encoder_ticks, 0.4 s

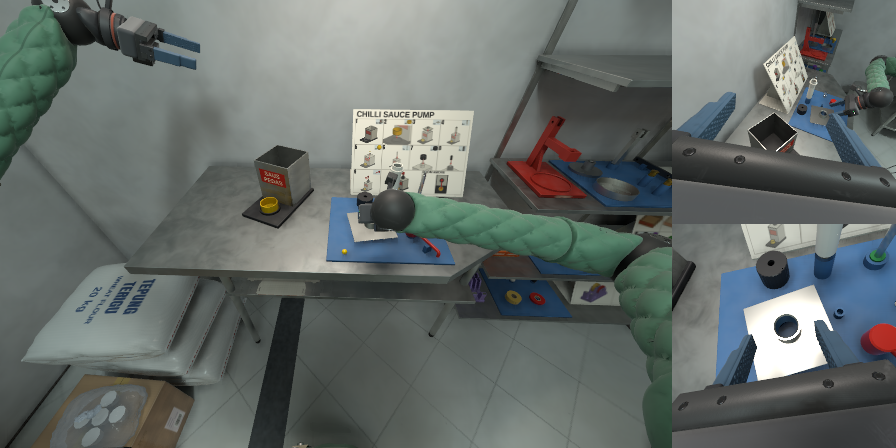R joints 67 44 -78 132 -151 90 79, 687 -88 83, 72 5 -69, 6 -100 0, 71. L joints 68 60 -36 96 124 -67 135, 811 361 454, 33 -89 -32, -94 -31 -13, 110. Torso joints 637. Base. Camera 145 5 542, 74 3 -67, 4 -100 0
2809,2547,1164,3555,327,3069,2946,71,2821,2732,1640,3137,3460,1287,3588,110,637,0,0,2048

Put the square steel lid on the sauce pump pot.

2803,2546,1161,3544,320,3059,2943,71,2822,2732,1639,3138,3459,1287,3589,110,636,0,0,2048
